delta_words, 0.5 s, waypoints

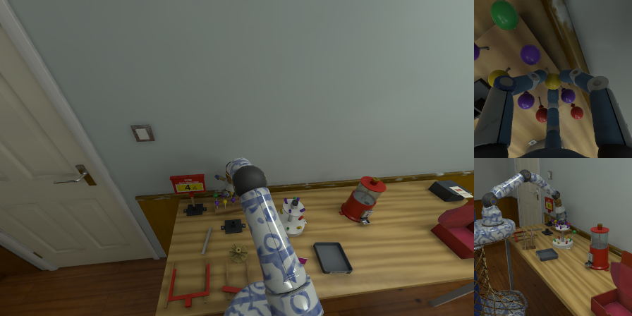R -32 752 676, -6 96 28, 78 -12 61, 23, tips 0 -19 146, 16 10 146, -17 10 146. Base. Camera 845, 0 59 80, 100 0 0

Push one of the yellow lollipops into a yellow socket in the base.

R up 20 near 1 close 20t500520490i476486484m523486485 B500500500
